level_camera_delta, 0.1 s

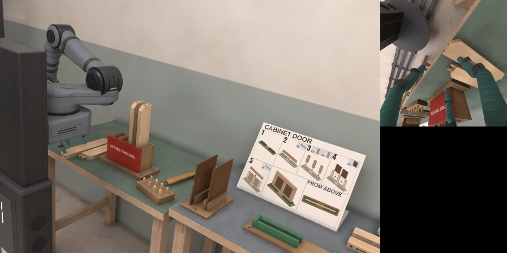R -450 710 1506, 36 93 1, -59 22 78, 97. Base. Camera 1503, 4 34 94, 99 -12 0

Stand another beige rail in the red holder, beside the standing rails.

R483513500498489516500 B500500500
